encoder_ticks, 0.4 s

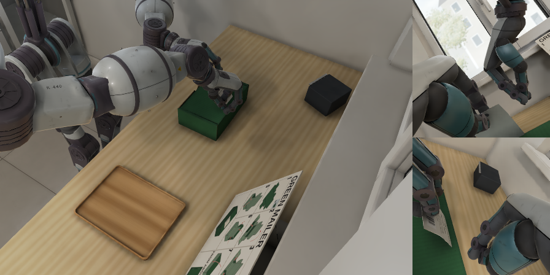R joints 77 39 -95 105 47 -46 39, 638 -3 152, 0 1 -100, 75 66 1, 0, tips 19 61 147, 35 55 152, 4 65 154. L joints 19 44 -55 123 130 54 -95, 562 89 175, 74 -9 -67, -66 9 -74, 0, tips 22 -51 153, 30 -67 154, 6 -67 155. Torso joints 565. Base. Camera 868 -728 928, -23 59 -78, 92 39 2
2929,2490,972,3240,2587,1525,2489,0,19,61,147,35,55,152,4,65,154,2259,2543,1417,3452,3523,2667,969,0,22,-51,153,30,-67,154,6,-67,155,565,0,0,2048

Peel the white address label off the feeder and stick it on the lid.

2922,2484,975,3243,2571,1517,2505,0,19,51,151,33,64,156,5,65,155,2235,2537,1412,3431,3478,2663,1001,0,22,-57,151,30,-62,152,6,-63,153,565,0,0,2048
